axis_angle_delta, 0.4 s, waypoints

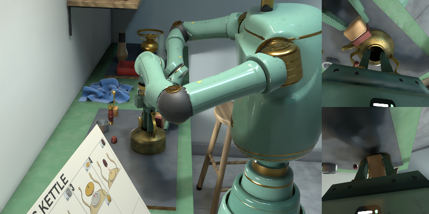R 406 16 56, 22 61 -76, -94 33 -1, 40. L 438 99 87, -1 1 -100, -40 92 1, 29. Base. Camera 360 1313 681, 3 -92 -39, -100 -5 4

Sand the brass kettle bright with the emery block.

right position: 0.1 -0.1 -0.5; rotation: -0.82 0.53 -0.19 0.2; gripper: 3.0
left position: 0.0 -0.1 0.1; rotation: 0.05 -0.01 1.00 1.7; gripper: 3.9
base: 0.0 0.0 0.0
